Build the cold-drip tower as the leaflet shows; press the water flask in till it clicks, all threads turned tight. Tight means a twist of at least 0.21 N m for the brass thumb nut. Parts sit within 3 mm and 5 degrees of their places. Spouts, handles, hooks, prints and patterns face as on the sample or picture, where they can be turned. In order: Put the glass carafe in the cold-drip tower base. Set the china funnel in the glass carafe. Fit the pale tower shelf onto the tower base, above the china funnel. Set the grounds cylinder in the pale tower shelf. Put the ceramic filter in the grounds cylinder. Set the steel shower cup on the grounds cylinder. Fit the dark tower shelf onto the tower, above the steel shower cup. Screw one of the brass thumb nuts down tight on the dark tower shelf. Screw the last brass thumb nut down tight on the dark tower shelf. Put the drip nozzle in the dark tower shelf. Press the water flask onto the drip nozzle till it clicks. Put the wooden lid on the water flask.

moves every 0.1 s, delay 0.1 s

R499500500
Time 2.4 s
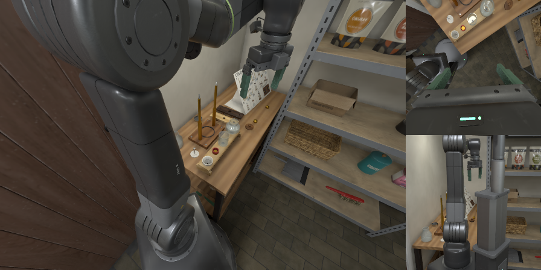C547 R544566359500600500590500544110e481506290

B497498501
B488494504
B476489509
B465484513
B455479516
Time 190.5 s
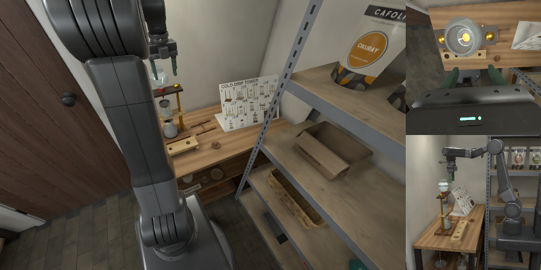C547 R464582405500600500589500546069e468511313

R531544492
R531545494
R530545494
R529546495
R529545495
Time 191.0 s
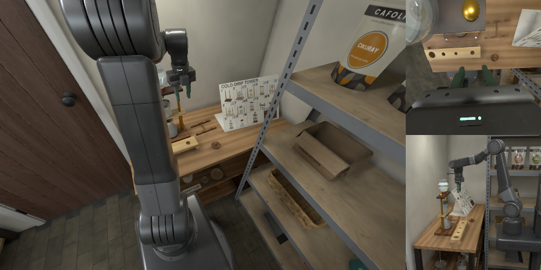C547 R480606402499600500589501546040e472512317

R529545496500501499500
R529546496
R529546495
R529545495
R529545496501501500500
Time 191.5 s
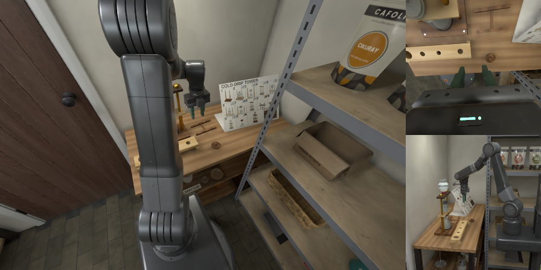C547 R496631400500600500589500545040e477517329

R528546496
R528546496
R528546496500501499500
R528545497
R527543496
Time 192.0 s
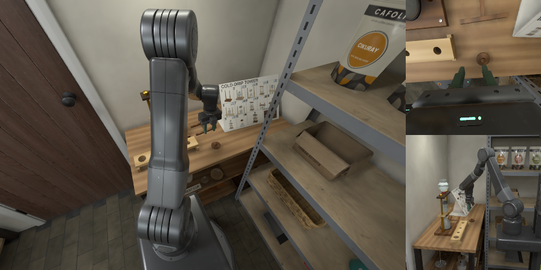C547 R511656399500600500590500543040e486527344

R523537497
R517527497
R510515498
R504506499
R501500499500501500500
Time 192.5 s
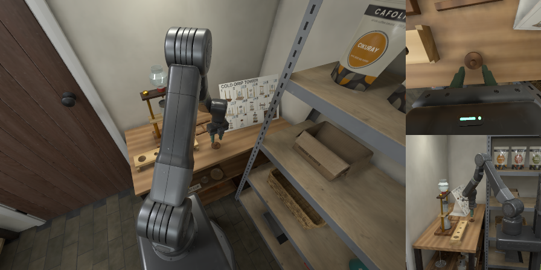C547 R519669398500600500590500543040e492534352

hold
hold
R499505500
R498512501
R498517501
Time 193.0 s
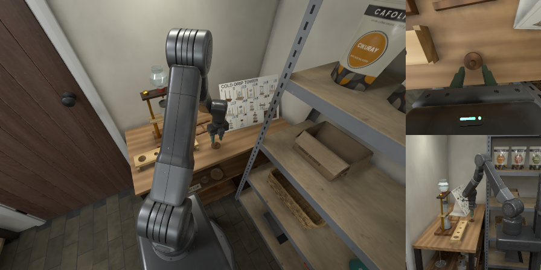C547 R519672398500600500591500543040e492536354

R499518500
R499516499
R499512499
R500507499
R500502499
